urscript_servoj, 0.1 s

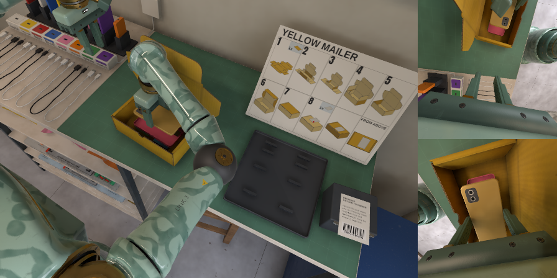R joints 94 8 -72 82 127 -134 32, 539 -8 97, 0 -2 -100, 100 -3 0, 68. L joints 110 38 -69 88 153 -141 18, 554 205 233, 0 -11 -99, -100 1 0, 29. Torso joints 205. Base. Camera 171 -353 747, 49 23 -84, 51 -85 7
servoj([1.6476, 0.1463, -1.2499, 1.4374, 2.2169, -2.3473, 0.5637]) # right
rq_move(97) # right
servoj([1.9254, 0.6681, -1.2074, 1.5406, 2.6752, -2.4686, 0.3116]) # left
rq_move(187) # left
set_torso([0.205])
set_base([0.000, 0.000, 0.0000])

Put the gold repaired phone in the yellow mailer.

servoj([1.5692, 0.1257, -1.2418, 1.4224, 2.1015, -2.3021, 0.5225]) # right
rq_move(125) # right
set_base([0.000, 0.000, 0.0005])
